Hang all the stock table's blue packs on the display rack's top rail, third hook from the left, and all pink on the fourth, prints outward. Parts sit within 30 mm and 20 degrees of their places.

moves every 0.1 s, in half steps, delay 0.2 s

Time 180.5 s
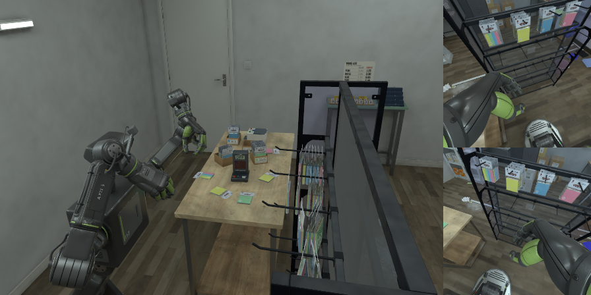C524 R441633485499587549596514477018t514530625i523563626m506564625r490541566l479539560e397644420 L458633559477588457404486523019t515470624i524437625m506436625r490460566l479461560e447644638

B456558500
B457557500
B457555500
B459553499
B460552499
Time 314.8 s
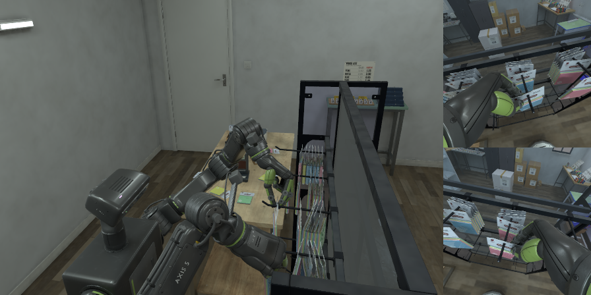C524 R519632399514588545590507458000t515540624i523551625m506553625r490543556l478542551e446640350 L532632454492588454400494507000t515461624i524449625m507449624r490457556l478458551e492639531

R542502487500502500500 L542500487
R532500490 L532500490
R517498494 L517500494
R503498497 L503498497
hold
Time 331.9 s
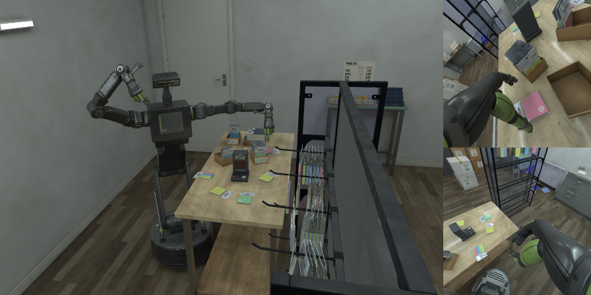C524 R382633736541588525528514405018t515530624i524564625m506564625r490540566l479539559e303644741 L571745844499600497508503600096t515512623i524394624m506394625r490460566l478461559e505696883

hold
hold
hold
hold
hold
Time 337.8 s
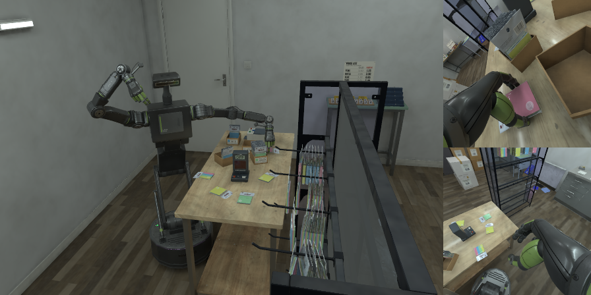C524 R382633736541588525528514405035t515522624i524572625m506572625r490540566l479539559e303644741 L573764842500600497508503600076t514501624i524411625m506409625r490458556l478459551e507703879

L499386496
L502392486501502498500
L511402464502508492500
L520418437504516487500
L528442410506524479500
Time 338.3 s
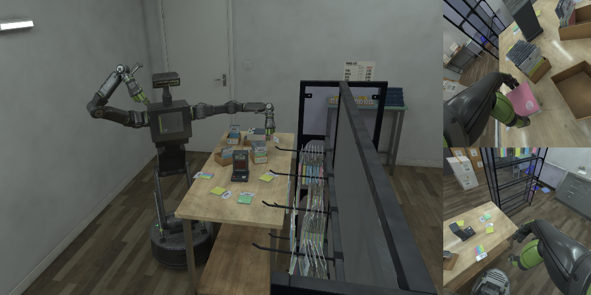C524 R382633736541588525528514405035t515522624i524572625m506572625r490540566l479539559e303644741 L574736838503600498511502599076t514501624i524411625m506408625r490457556l478458551e508693881

L528460396506528473500
L524468388505530470500
L518472389504530472500
L510474386502528473500
L505476385500528473500t504478500i499519499
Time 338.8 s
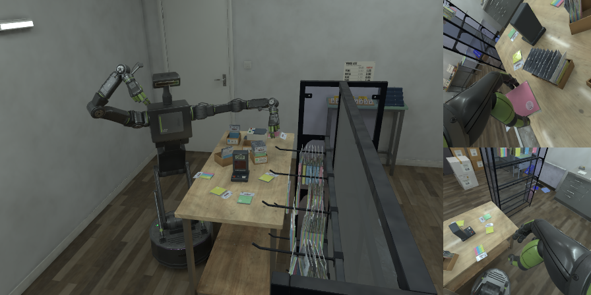C524 R382633735541588525528514405035t515522624i524572625m506572625r490540566l479539559e303644741 L582724811526597499535491593076t514501624i524411625m506408625r490457556l478458551e518687869

L502478386500530473500
L495478388499530475500
L483480387498528477500
L474484388496528478500
L470484389495530480500
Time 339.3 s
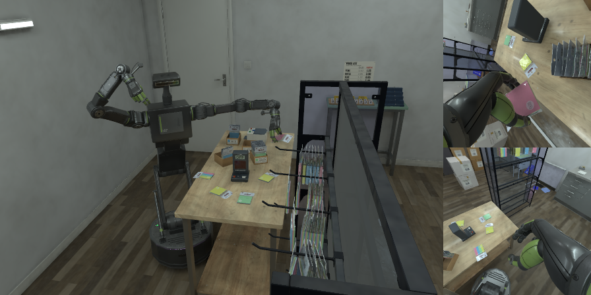C524 R382633735541588525528514405035t515522624i524572625m506572625r490540566l479539559e302644741 L583719780546588490555480581076t516501624i524411625m506408625r490457556l478458551e526683854

L467484392494530479500t501478500i498518499
L460484395494528479500
L454488399493528481500
L448488399492528483500
L445488403490528483500
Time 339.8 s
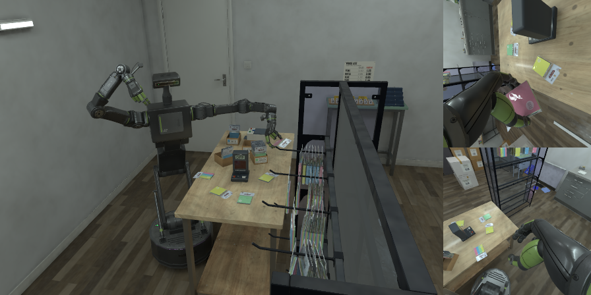C524 R382633735541588525528514405035t515522624i524572625m506572625r490540566l479539559e303644741 L574715749557577471571472565076t515501624i524411625m506408625r490457556l478458551e529681840

L441488402490528483500e504490445
L438488405490528485500e502486444
L428488410489528486500
L422492419489526488500
L417492420487526488500
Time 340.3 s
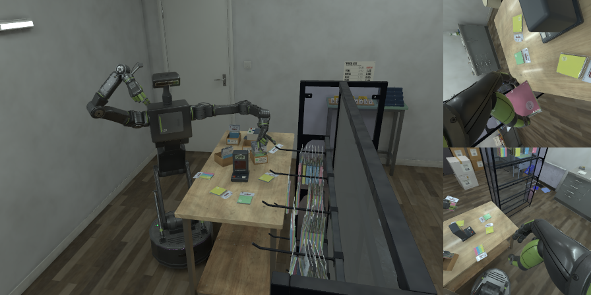C524 R382633735541588525528514405035t515522624i524572625m506572625r490540566l479539559e302644741 L558712721557565451581465548076t515501624i524411625m506408625r490457556l478458551e530678825

R499500498 L417492420487528488500
R506502485501504498500 L416490423487528488500
R515506471500508494500 L413490429486526490500e491492452
R524510455501512490500 L406490435486526492500
R529514442501514490500 L403488440486526492500
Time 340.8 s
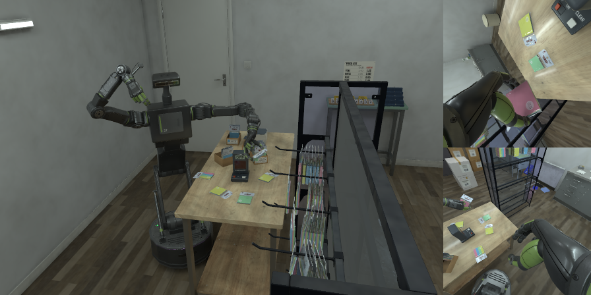C524 R384634731544587524526513404035t515522624i524572625m506572625r490540566l479539559e303645741 L535710699549553430586461531076t515501624i524411625m506408625r490457556l478458551e529678812

R534516433499516489500 L400490444485526494500
R536522427500516487500 L399488446485526494500
R536526427500516487500 L398488449485524494500
R533528429497516489500e511516484 L396486455483524495500e482500453
R531530428497516489500 L392484462482524497500e482500455
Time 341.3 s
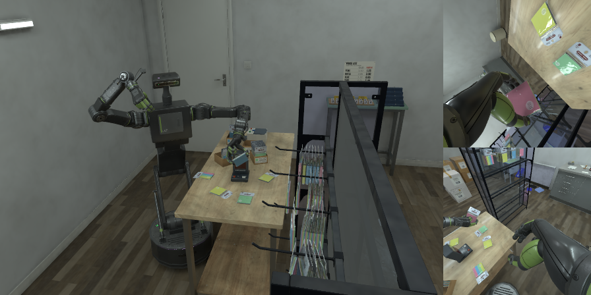C524 R394640712555582517514512402035t515522624i524572625m506572625r490540566l479539559e307649735 L508707682534539415589458516076t515501624i524411625m506408625r490457556l478458551e525679799

R529534429497516489500 L390482470482524499500e481506457
R531538430495516490500 L389482472482524499500e478508454
R530542432494516492500 L389482474482524497500e475508451
R528542433494514492500 L392478479482524499500e476508460
R527546435494512492500 L389476486480524503500e475510457
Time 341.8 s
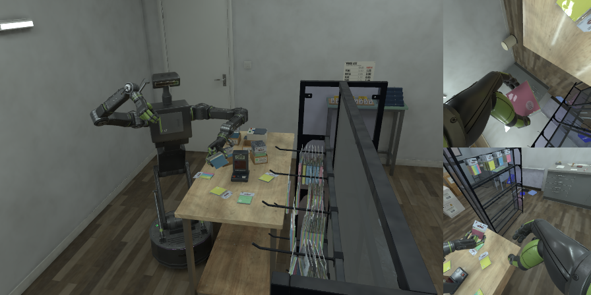C524 R404649692564577506500508400035t515522624i524572625m506572625r490540566l479539559e311654731 L478703672514524404590457503076t515501624i524411625m506408625r490457556l478458551e520680788

R527550437494512492500 L389476495480522503500e476510462
R528548441492512491500 L390468497480522503500e475506464
R525554449492510493500 L400478500482520503500e473512463
R520544460493508496500 L415478500484516504500e474506467
R515534471495506496500 L435482502489512503500
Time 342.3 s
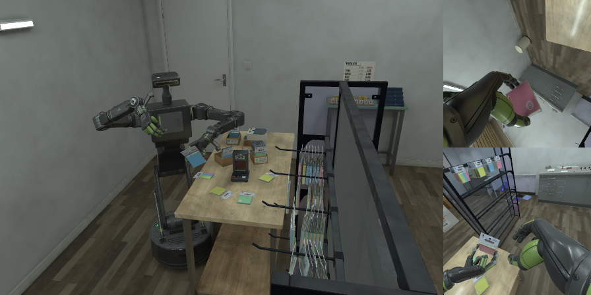C524 R411663674569572495490503401035t515522624i524572625m506572625r490540566l479539559e315661726 L448696669494506400590458492076t515501624i524411625m506408625r490457556l478458551e513681778

R509520482497504497500 L457486504491510502500
R506508493 L480492505
hold
R501498504
hold
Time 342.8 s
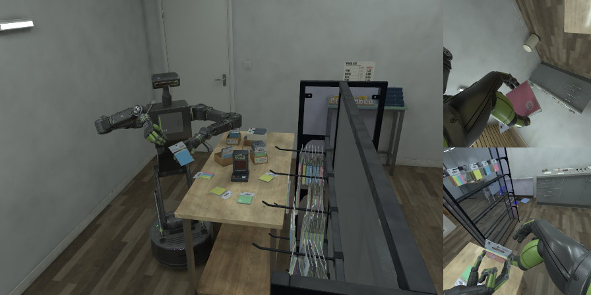C524 R414669669570571491487501401035t515522624i524572625m506572625r490540566l479539559e317665724 L438693669487500401590459488076t515501624i524411625m506408625r490457556l478458551e510682774

hold
hold
R499498502 L498498506
L500498506
hold
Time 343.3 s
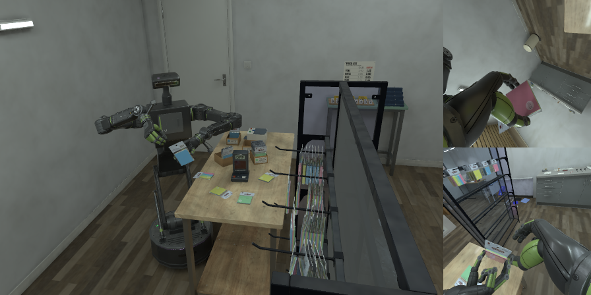C524 R414669669570571491487501401035t515522624i524572625m506572625r490540566l479539559e316665724 L438693669487500401590459488076t515501624i524411625m506408625r490457556l478458551e510682774

hold
R516516503t500503500i500498500m500498500
R533534501498502499500t500505500i500495500m500495500
R540540499t500505500
R538536499t500504500i500495500m500495500
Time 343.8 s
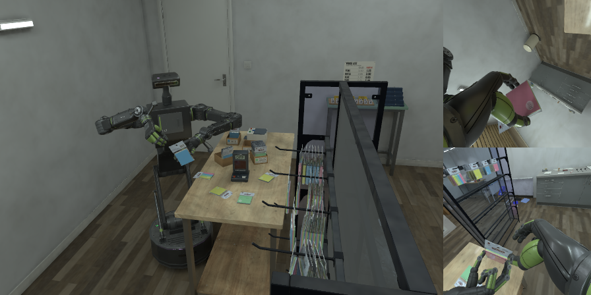C524 R417673669570571490486500401031t515524624i524570625m506570625r490540566l479539559e319666723 L438693669487500401590459488076t515501624i524411625m506408625r490457556l478458551e511682774

R530528498t500504500i500495500m500495500
R520520502i500495500m500495500
R510508503t500504500i500495500m500495500
Rt500504500i500495500m500495500
Rt500504500i500495500m500495500
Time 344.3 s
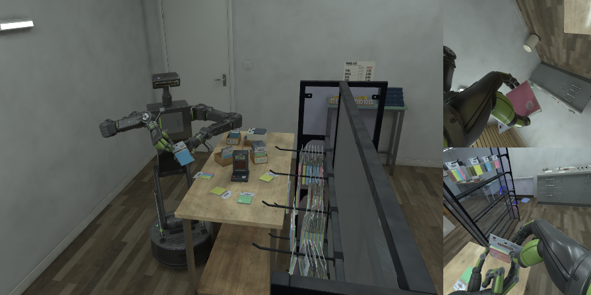C524 R424680668570570490486500401017t515530624i524562625m506562625r490540566l479539559e323669721 L438693669487500401590459488076t515501624i524411625m506408625r490457556l478458551e511682774

R499498504t500504500i500495500m500495500
Rt500504500i500495500m500495500
R499498504t500504500i500495500m500495500
Rt500504500i500494500m500495500
R500498506t500504500m500496500
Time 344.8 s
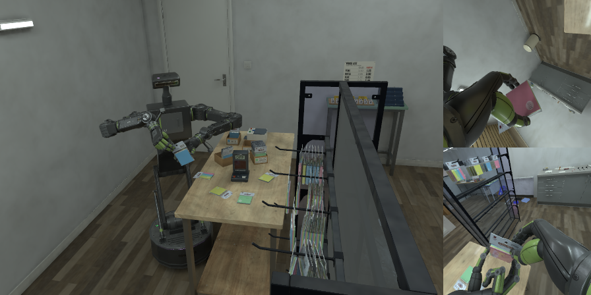C524 R424680668570570490486500401004t515536624i524555626m506555626r490540566l479539559e323669721 L438693669487500401590459488076t515501624i524411625m506408625r490457556l478458551e511682774

Rt500504500
Rt500502499i499497499m500499499
Rt500506498i499496498m500497498r500500499l500501499
Rt501510496i498494498m499495497r500500497l501501498
Rt501512496l501501497 Lt502484501i498514500
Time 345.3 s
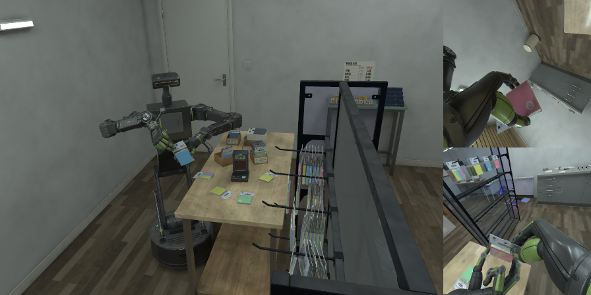C524 R424680669570570490486500401000t515538624i524551626m506551625r490540566l479539559e323669721 L438693669487500401590459488076t515501624i524411625m506408625r490457556l478458551e511682774

Ri498494498m499495498r500500497 Lt501495500i499505500m500501500
Rr500500497l500500498 Lt500501500i500499500m500499500
Rr500500497l500500498 Lt500503500i500497500m500496500
Rr500500497l500500498 Lt500505500i500495500m500494500
Lt500510499i500488500m500489500r500502504l500501504
Rr500501497l500501498 Lt500507499i500491500r500501504l500501503
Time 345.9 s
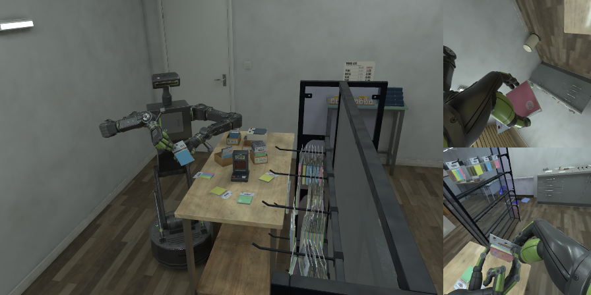C524 R424680668570570490486500401000t515539624i523550626m506551625r490540561l479540555e323669721 L438693669487500401590459488081t515503624i524408625m506406625r490457556l478458551e511682774

R499496502 Lt500503500i500494500r500502507l501502506
Lr500500504l500501503
Rr500501498l500501498 Lr500500504l500500503
L498498506r500500502l500500502
L502498523r500500502
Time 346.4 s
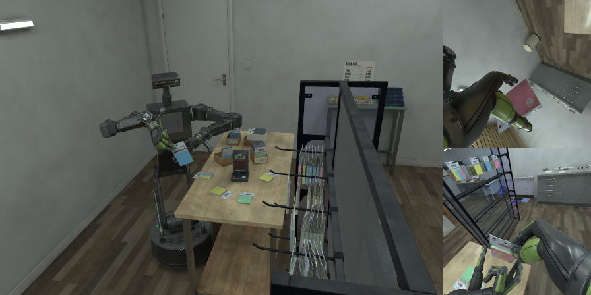C524 R424680668570571490486500401000t515539624i523550626m506551625r490541558l478541552e323669721 L438693669487500401590459488096t515511623i524397625m506396625r490459563l478460557e511682774

Rr499501499 L504496543
L506496564r500501501l501500501
R498494506 L507496575r500501501
R490482512501498502500 L507498569
R482466520503498503500 L506500552r500500501
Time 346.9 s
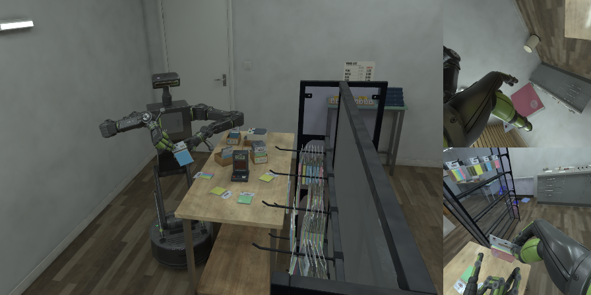C524 R424680668570570490486500401000t515539624i523550626m506551625r490542556l478542551e323669721 L439693679487500401590459488096t515510624i524397625m506396625r490459565l479460559e517681782

R470448531505498506500e484468512 L502498528
R464438537507496506500e481462515
R474456526 L495498503
R490482512
hold
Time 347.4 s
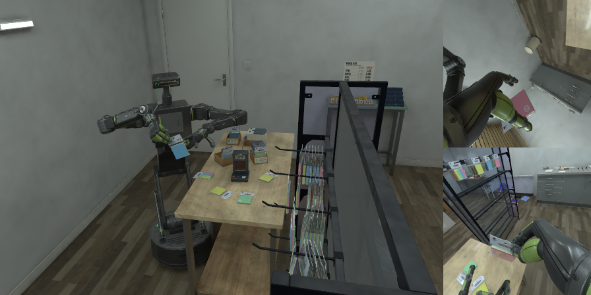C524 R418668675568573494489503401000t515539624i523550626m506551625r490542556l478542551e319662724 L441693688487500401590459488096t515510624i524397625m506396625r490460566l479460559e520682787

hold
hold
hold
hold
hold
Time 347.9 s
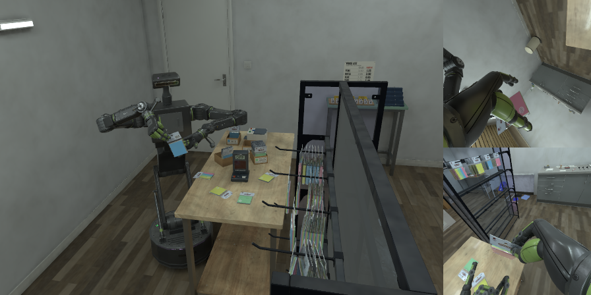C524 R418668676567574495489503401000t515539624i523550626m506551625r490542556l478542551e319662724 L441693688487500401590459488096t515510624i524397625m506396625r490460566l479460559e520682787

hold
hold
R490486512502498501500 Lt500494501i500504500m500505500
R482470526503496503500 Lt500486501i500512500m500512500
R471452542505494506500 Li500512500m500512500
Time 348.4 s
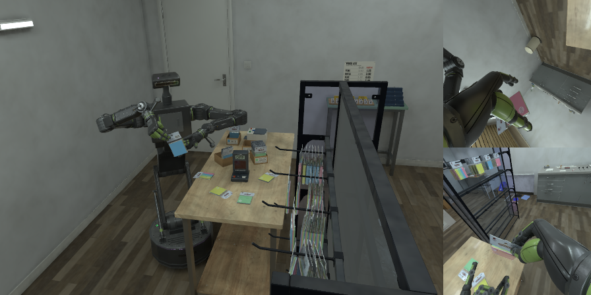C524 R417668676567574495489504401000t515539624i523550626m506551625r490542556l478542551e319662724 L441693688487500401590459488096t515510624i524397625m506396625r490460566l479460559e520682787

R463444554504492507500 Lt500490500i500511500m500512500
R458436567506490508500 Lt500491499i500512500m500512500
R455434576508486509500 Lt500489500i500512500m500512500
R455438583506484508500e476470524 Lt500489500i500512500m500512500
R452442586505482510500e476470526 Lt500489500i500512500m500512500
